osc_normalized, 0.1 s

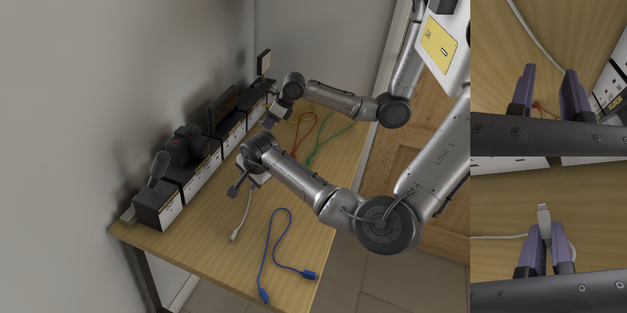R 483 -175 852, 45 -1 -89, -18 -98 -8, 11. L 501 139 861, 16 -37 -91, 77 -53 35, 30. Base. Camera 413 824 1493, 15 -77 -62, -98 -17 -2

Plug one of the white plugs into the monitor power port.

[0.024, -0.009, -0.001, -0.037, -0.016, -0.050, 0.99, 0.031, 0.121, -0.006, 0.067, 0.053, 0.065, 0.35, 0.000, 0.000, 0.000]
